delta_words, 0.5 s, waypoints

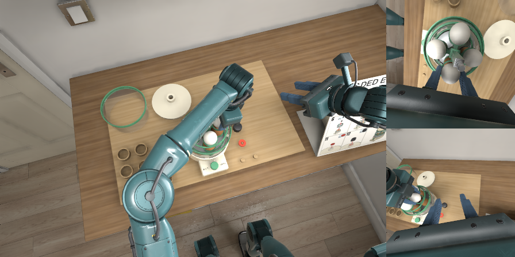R 256 524 308, -44 70 57, 79 0 61, 44. L 70 633 272, -8 100 -3, -28 0 96, 42. Base. Camera 1682, -2 93 36, 100 2 0

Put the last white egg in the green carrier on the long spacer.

R right 0 L down 17 tipaway 0 close 5
